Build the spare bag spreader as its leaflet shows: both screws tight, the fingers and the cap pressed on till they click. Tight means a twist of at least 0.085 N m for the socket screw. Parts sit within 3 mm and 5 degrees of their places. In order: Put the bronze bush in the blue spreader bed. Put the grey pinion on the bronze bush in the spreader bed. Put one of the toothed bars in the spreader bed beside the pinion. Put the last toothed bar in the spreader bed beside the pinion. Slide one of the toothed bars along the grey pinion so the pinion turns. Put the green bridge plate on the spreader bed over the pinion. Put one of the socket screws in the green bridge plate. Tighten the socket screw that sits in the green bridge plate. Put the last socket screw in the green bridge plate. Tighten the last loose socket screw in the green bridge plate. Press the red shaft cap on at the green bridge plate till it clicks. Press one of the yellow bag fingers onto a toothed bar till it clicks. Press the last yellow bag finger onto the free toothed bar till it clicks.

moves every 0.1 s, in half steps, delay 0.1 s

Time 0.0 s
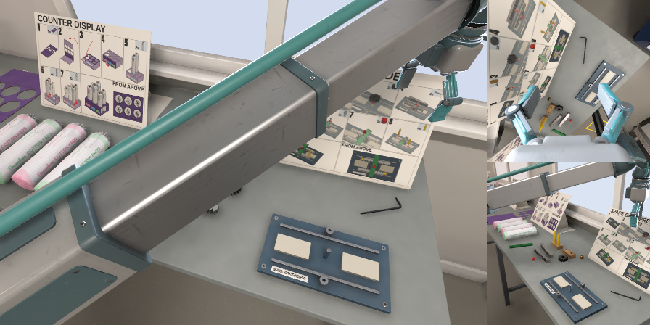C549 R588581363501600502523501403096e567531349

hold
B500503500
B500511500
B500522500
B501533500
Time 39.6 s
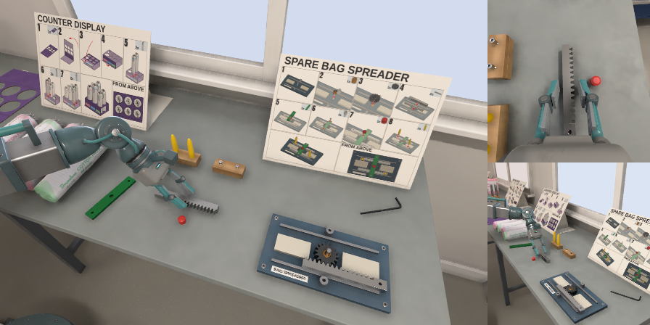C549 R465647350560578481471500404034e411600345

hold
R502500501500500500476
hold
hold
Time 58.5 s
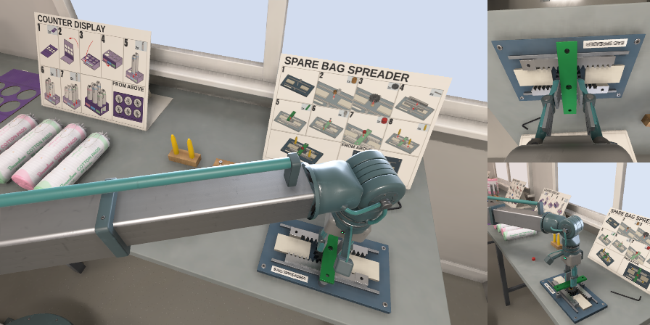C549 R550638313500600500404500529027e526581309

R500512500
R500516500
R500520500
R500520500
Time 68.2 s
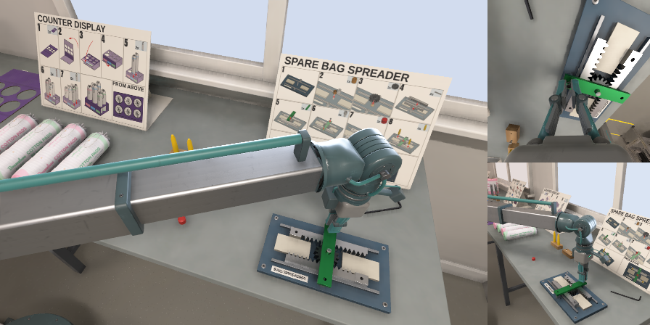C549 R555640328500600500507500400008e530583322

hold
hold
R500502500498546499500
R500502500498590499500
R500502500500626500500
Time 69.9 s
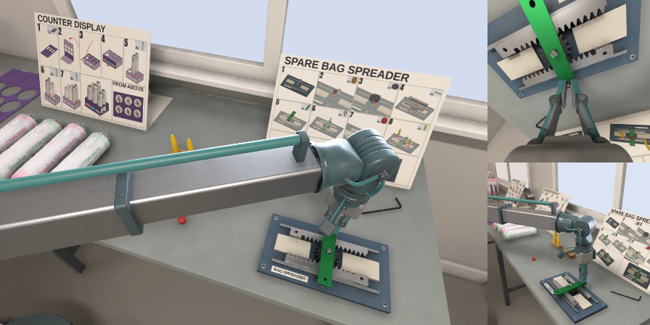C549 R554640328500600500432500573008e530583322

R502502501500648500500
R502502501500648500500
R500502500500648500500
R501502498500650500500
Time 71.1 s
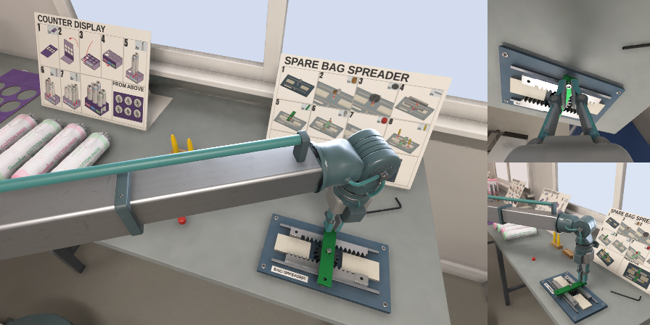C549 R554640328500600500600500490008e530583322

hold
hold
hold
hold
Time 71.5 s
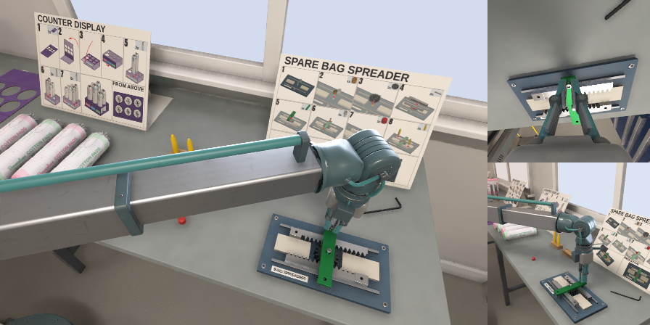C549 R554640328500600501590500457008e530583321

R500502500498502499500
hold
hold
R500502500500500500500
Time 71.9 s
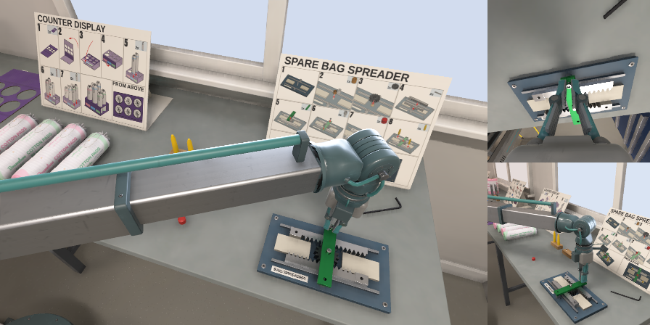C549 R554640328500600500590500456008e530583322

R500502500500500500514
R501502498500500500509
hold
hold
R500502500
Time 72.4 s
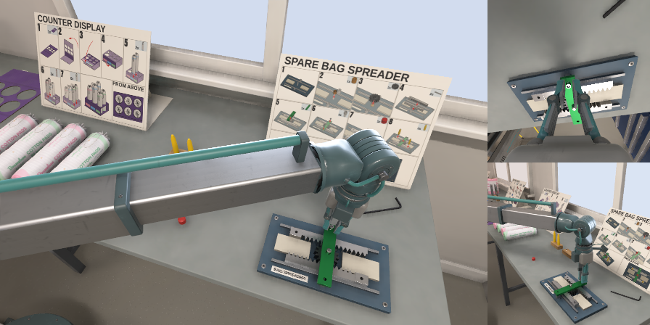C549 R555640327500600500590500455017e530583321

hold
R499500502500492500500
R499500502500454500500
R500498500500412500500
R500498500500378500500
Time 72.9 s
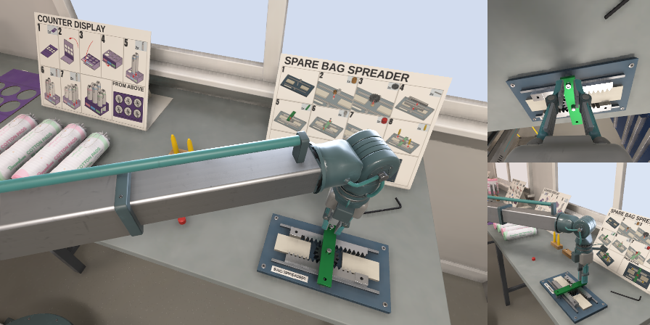C549 R554640328500600500594500466017e530583322

R500498500500360500500
R500500500500354500500
R500500500500352500500
R500500500500352500500
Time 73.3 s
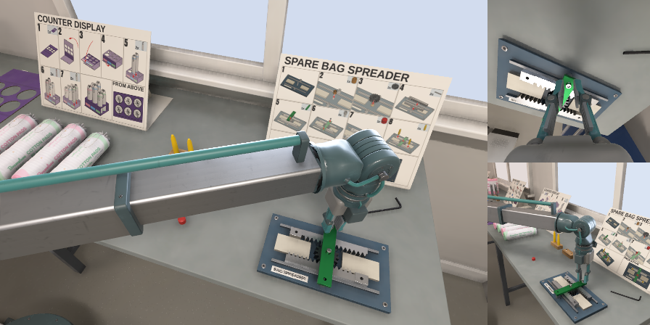C549 R554640328500600500592500538017e530583321

R500500500500352500500
R500500500500352500500
R500500500500352500500
R500500500500352500500
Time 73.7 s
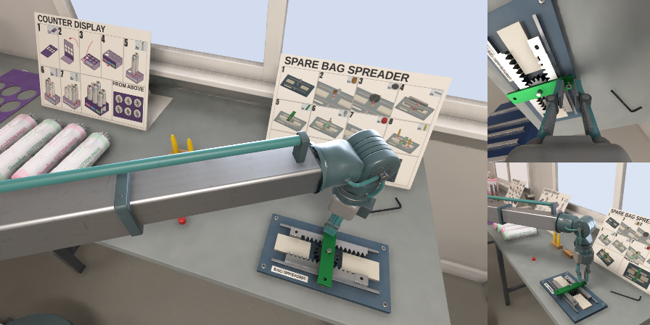C549 R554640328500600500537500593017e530583321

R500500500500352500500
R500500500500352500500
R500500500498352499500
R500500500498352499500
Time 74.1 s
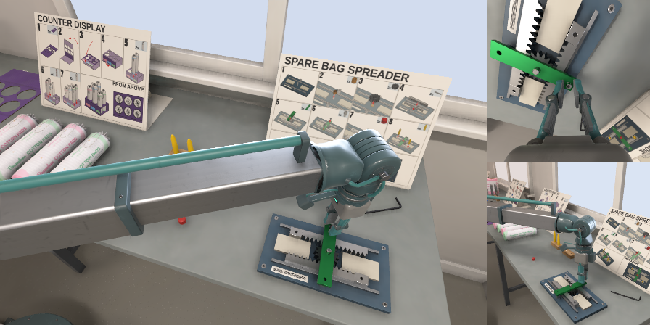C549 R554640328500600500458499591017e530583321

R500500500500350500500
R500500500500350500500
R500500500500352500500
R500500500500352500500
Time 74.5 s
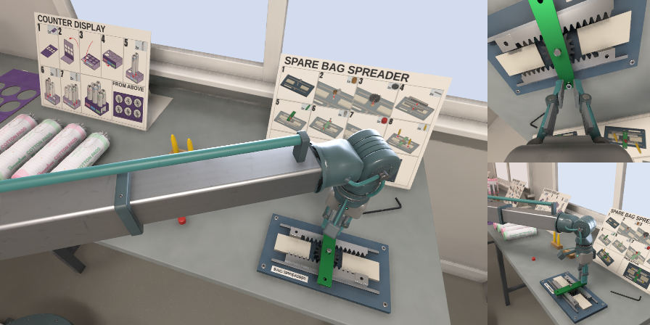C549 R554640328500600500405500533017e530583322

R500500500500352500500
R500500500500352500500
R500500500500352500500
R500500500500352500500
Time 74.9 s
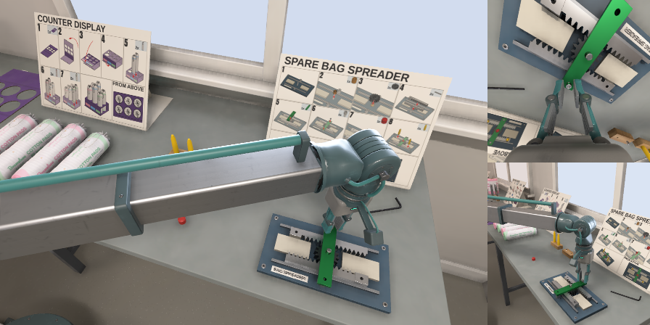C549 R554640328500600500411500455017e530583322

R500500500500352500500
R500500500500350500500
R500500500500358500500
R500500500500396500500
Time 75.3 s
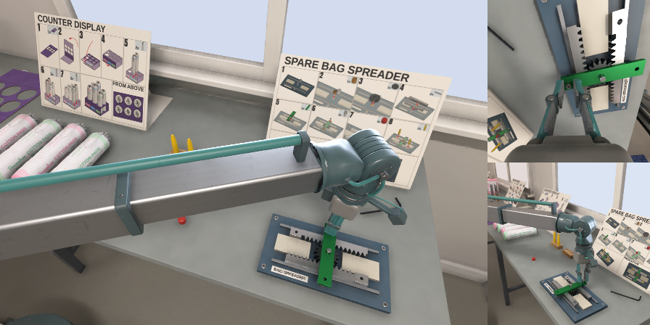C549 R554640328500600500471500404017e530583322

R500500500500440500500
hold
hold
hold
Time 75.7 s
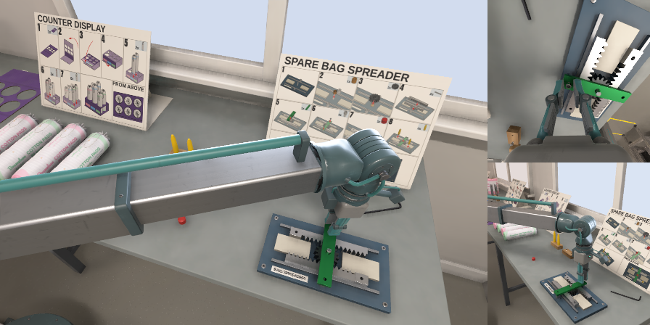C549 R554640328500600500506500400017e530583322

R500500500500500500483
hold
hold
hold
hold
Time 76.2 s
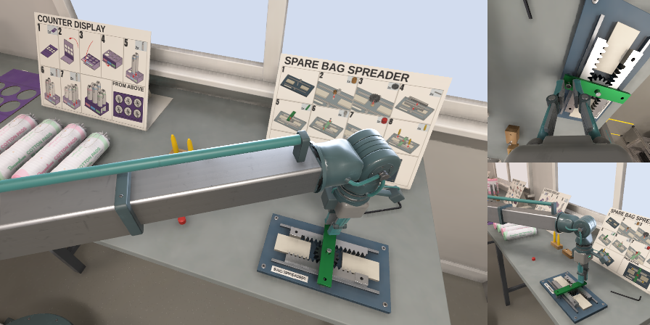C549 R554640328500600500507500400008e530583322

hold
R500500500500508500500
R500500500500544500500
R500500500500588500500
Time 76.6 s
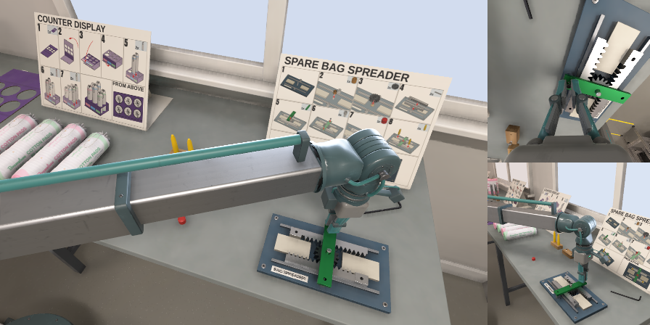C549 R554640328500600500504500400008e530583322

R500500500500622500500
R500500500500638500500
R500500500500646500500
R500500500500648500500
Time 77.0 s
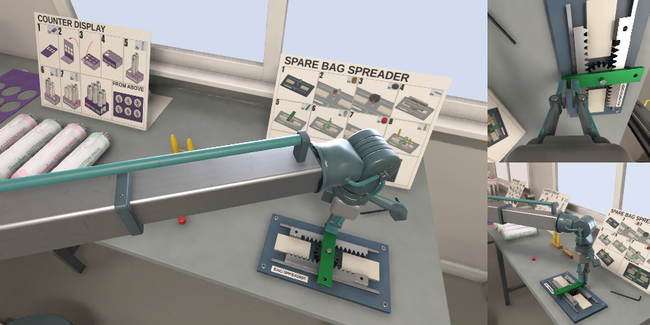C549 R554640328500600500445500417008e530583322

R500500500500648500500
R500500500500648500500
R500500500500648500500
R500500500500648500500
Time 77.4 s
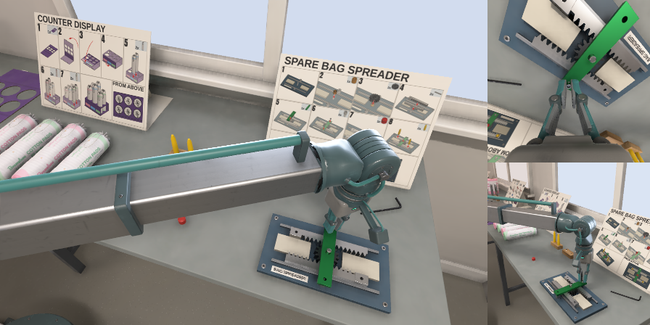C549 R554640328500600500402500482008e530583322

R500500500500648500500
R500500500500648500500
R500500500500648500500
R500500500500650500500
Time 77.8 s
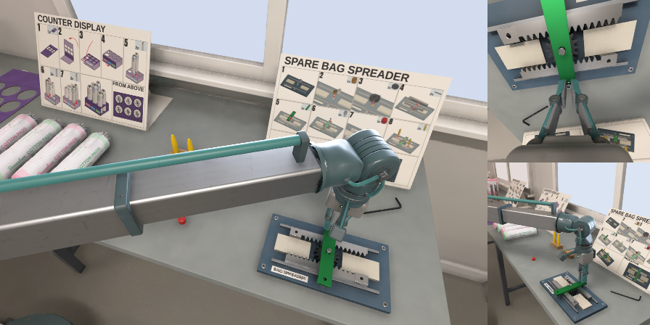C549 R554640328500600500419500558008e530583322

R500500500500650500500
R500500500500648500500
R500500500500648500500
R500500500500648500500
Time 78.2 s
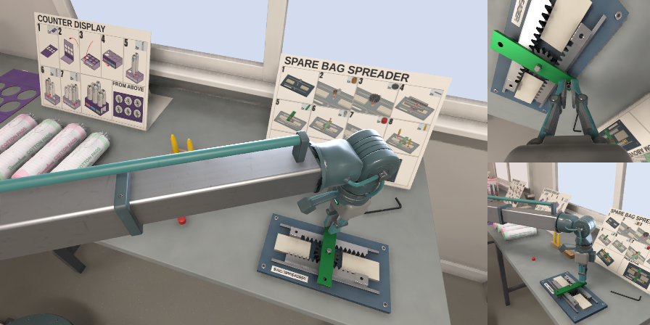C549 R554640328500600500486500599008e530583322

R500500500500648500500
R500500500500648500500
R500500500500648500500
R500500500500650500500
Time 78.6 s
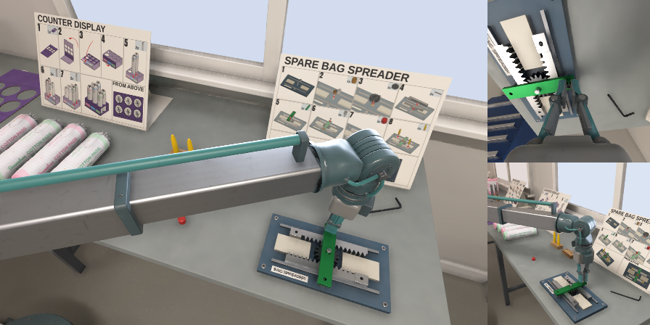C549 R554640328500600500561500579008e530583322

R500500500500650500500
R500500500500648500500
R500500500500648500500
R500500500500640500500
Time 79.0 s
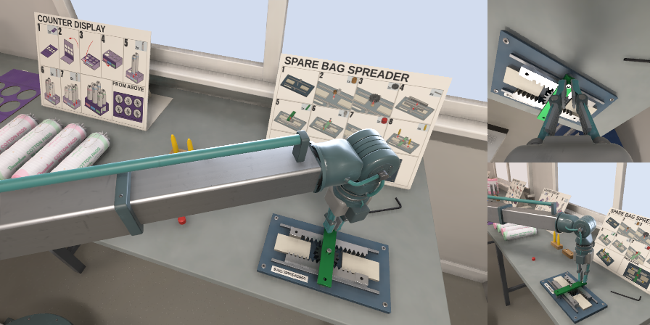C549 R554640328500600500599500510008e530583322

R500500500500604500500
hold
R500500500501526498500
hold
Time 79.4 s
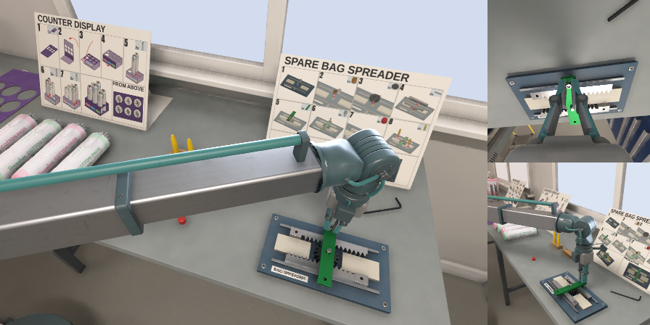C549 R554640328500600500591500458008e530583322

hold
hold
R500500500500500500514
R500500500500500500509
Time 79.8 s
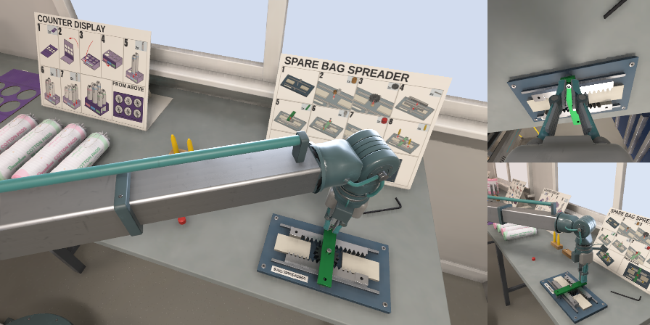C549 R554640328500600500590500456008e530583322

hold
hold
R500500500500492500500
R500500500500456500500
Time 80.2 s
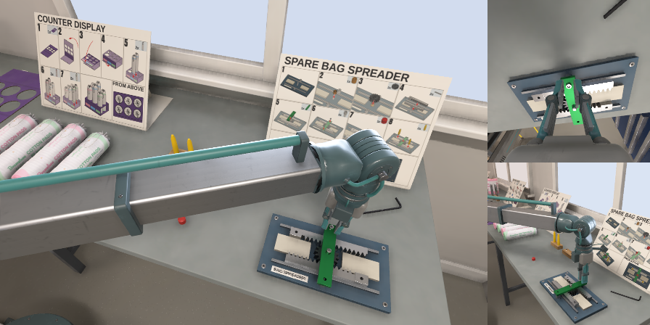C549 R554640328500600500590500456017e530583322

R500500500500412500500
R500500500500378500500
R500500500500360500500
R500500500500354500500
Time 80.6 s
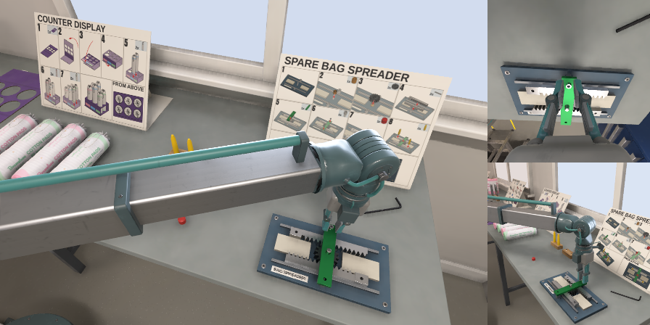C549 R554640328500600500600500500017e530583322

R500500500500352500500
R500500500500352500500
R500500500500352500500
R500500500500352500500
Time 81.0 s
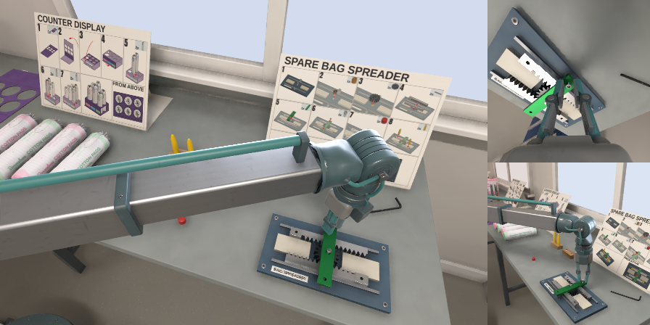C549 R554640328500600500570500571017e530583322

R500500500500352500500
R500500500500352500500
R500500500500352500500
R500500500500352500500
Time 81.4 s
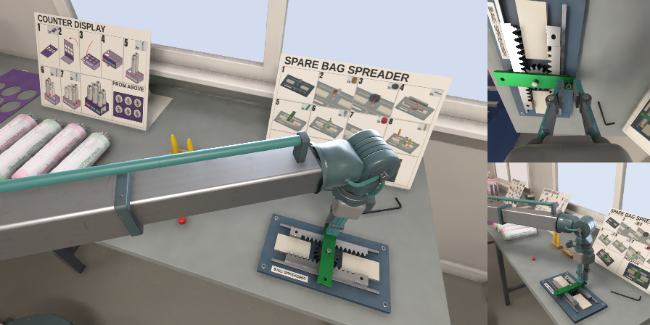C549 R554640328500600500497500600017e530583322

R500500500500352500500
R500500500500350500500
R500500500500350500500
R500500500500352500500
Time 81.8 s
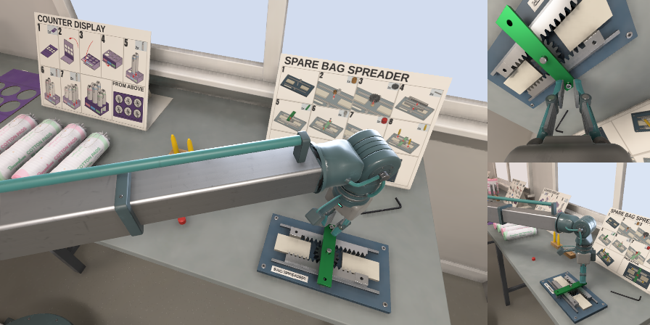C549 R554640328500600500426500567017e530583322

R500500500500352500500
R500500500500352500500
R500500500500352500500
R500500500501352498500
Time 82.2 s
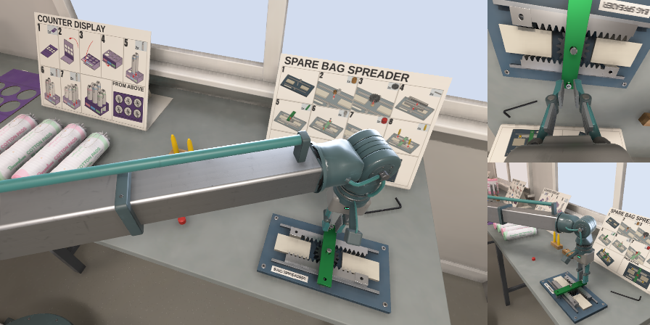C549 R554640328499600500400499493017e530583322

R500500500501352498500
R500500500500352500500
R500500500500352500500
R500500500500350500500
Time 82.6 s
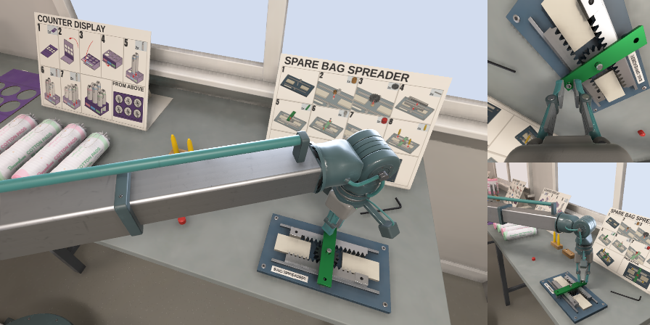C549 R554640328500600500436500423017e530583322

R500500500500358500500
R500500500500396500500
R500500500500440500500
hold
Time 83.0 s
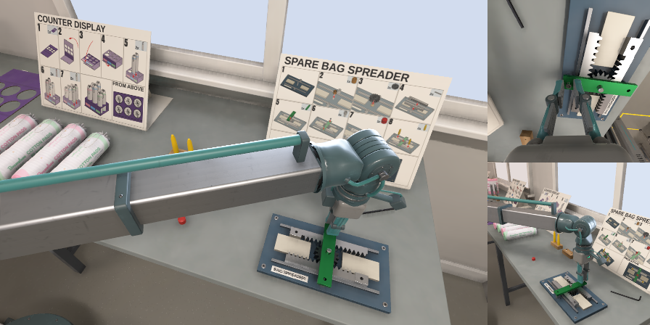C549 R554640328500600500500500400017e530583322

hold
hold
R500500500500500500483
hold
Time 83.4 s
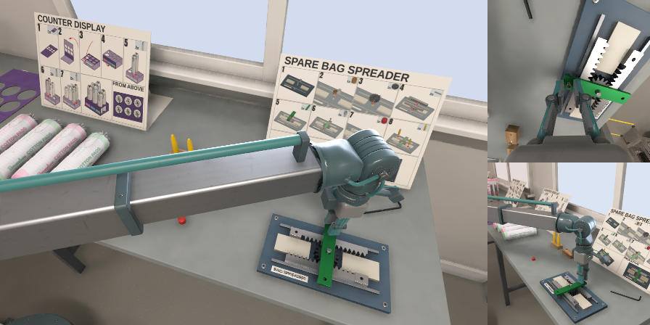C549 R554640328500600500507500400017e530583322

hold
hold
hold
hold
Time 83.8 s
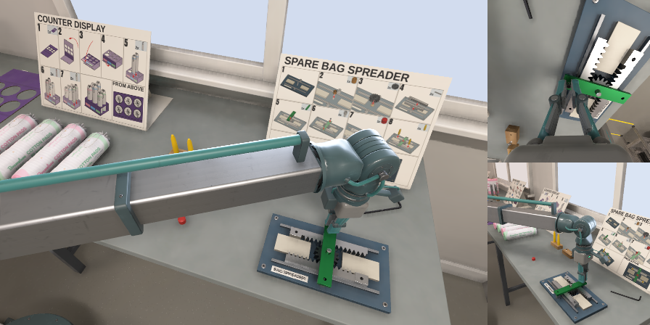C549 R554640328500600500506500400008e530583322

R500500500500508500500
R500500500500544500500
R500500500500588500500
R500500500500622500500
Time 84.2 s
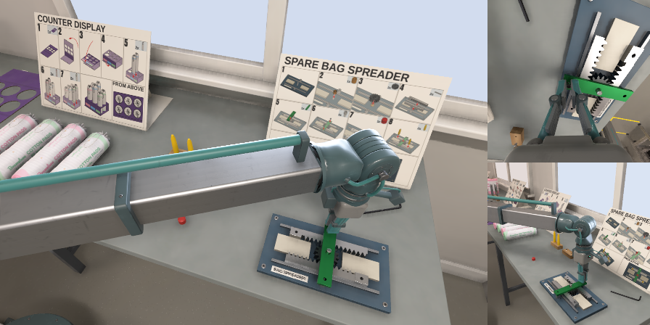C549 R554640328500600500488500401008e530583322

R500500500500638500500
R500500500500644500500
R500500500500648500500
R500500500500648500500
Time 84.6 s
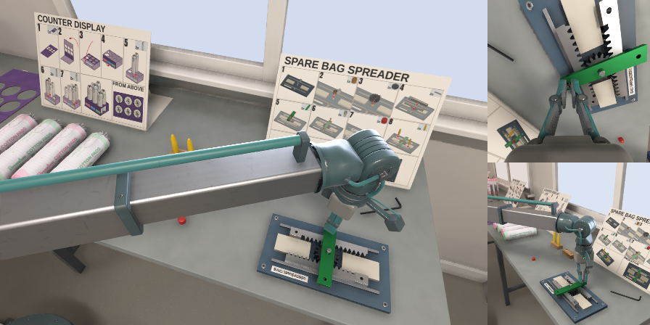C549 R554640328500600500423500436008e530583322

R500500500500648500500
R500500500500648500500
R500500500500650500500
R500500500500650500500
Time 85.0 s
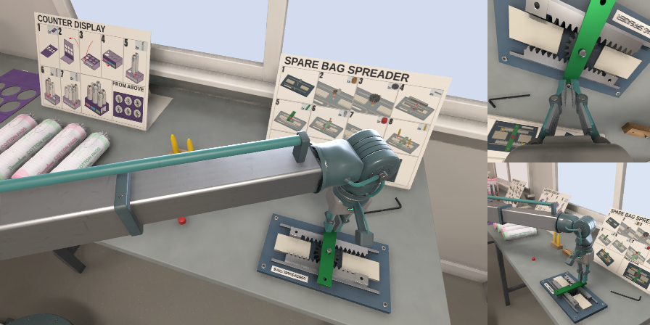C549 R554640328500600500401500512008e530583322

R500500500500648500500
R500500500500648500500
R500500500500648500500
R500500500500648500500
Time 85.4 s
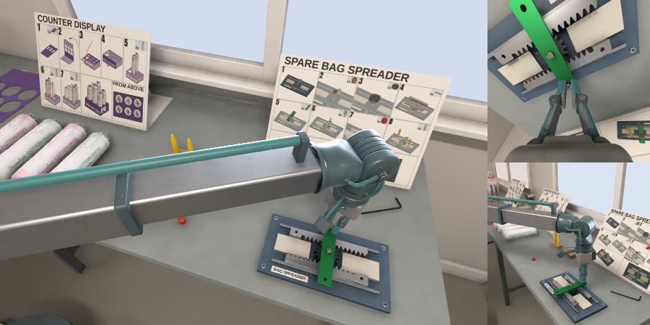C549 R554640328500600500440500580008e530583322

R500500500500648500500
R500500500500648500500
R500500500500648500500
R500500500500650500500
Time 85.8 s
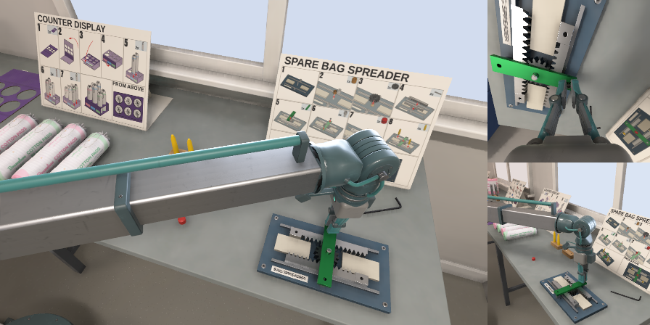C549 R554640328500600500515500599008e530583322

R500500500500650500500
R500500500500650500500
R500500500500648500500
R500500500500648500500
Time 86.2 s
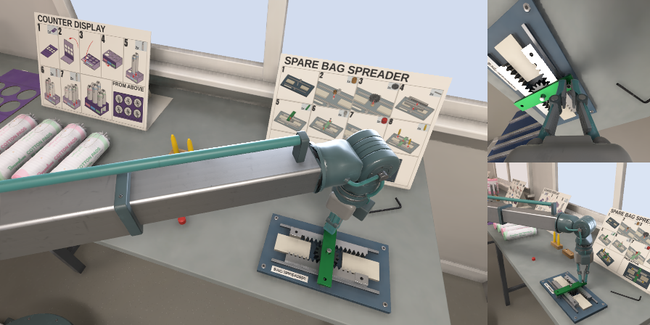C549 R554640328500600500582500557008e530583322

R500500500500648500500
R500500500500648500500
R500500500500642500500
R500500500500604500500
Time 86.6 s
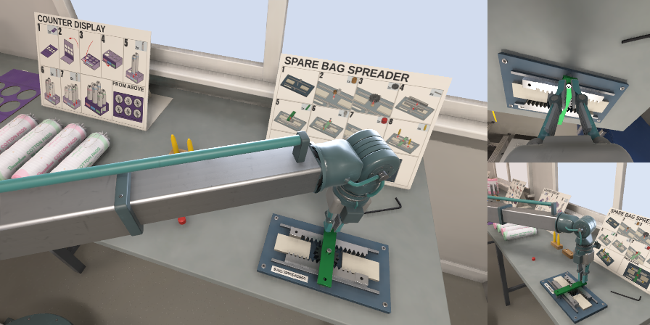C549 R554640328500600500598500481008e530584322

hold
hold
R500500500500508500500
hold
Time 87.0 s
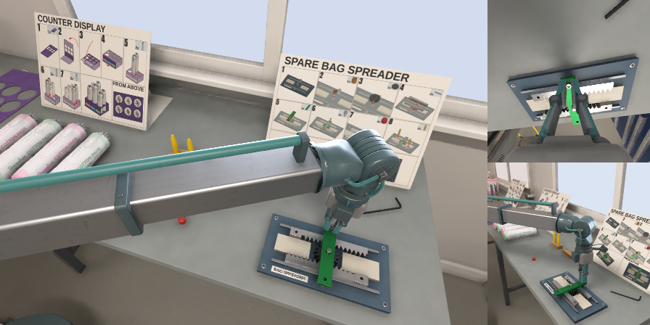C549 R554640328500600500590500456008e530584322

hold
R500500500500500500515
R500500500500500500509
hold
